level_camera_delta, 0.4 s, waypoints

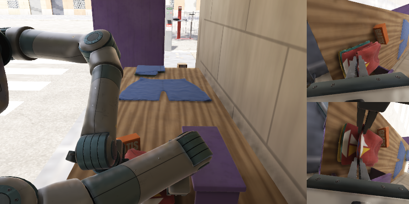R 40 489 563, -16 79 59, 0 -59 80, 7. L -81 489 562, 14 80 59, 0 -60 80, 7. Base. Camera 593, 0 38 92, 100 -1 0

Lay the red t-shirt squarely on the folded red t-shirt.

R500526481503500500499 L500527481502500500501 B500500500
